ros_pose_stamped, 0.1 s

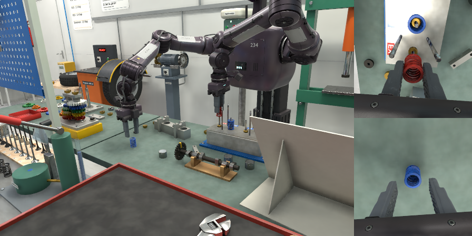R 604 -283 928, 0 1 -100, -99 -17 -1, 45. L 318 -16 1022, 0 0 -100, 98 18 0, 27. Base. Camera 1169 679 1360, -62 -71 -32, -74 67 -5
right_pose: {position: {x: 0.6036, y: -0.2835, z: 0.9279}, orientation: {x: -0.764, y: 0.645, z: 0.002, w: 0.005}}
right_gripper: {position: 0.0455}
left_pose: {position: {x: 0.3183, y: -0.0160, z: 1.0218}, orientation: {x: -0.642, y: -0.767, z: -0.001, w: 0.002}}
left_gripper: {position: 0.0266}
base: {forward: 0.0000, left: 0.0000, turn_left: 0.000}

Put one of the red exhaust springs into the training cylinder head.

right_pose: {position: {x: 0.6034, y: -0.2829, z: 0.9204}, orientation: {x: -0.764, y: 0.645, z: 0.001, w: 0.004}}
left_pose: {position: {x: 0.3185, y: -0.0159, z: 1.0111}, orientation: {x: -0.642, y: -0.767, z: -0.001, w: 0.001}}
left_gripper: {position: 0.0013}
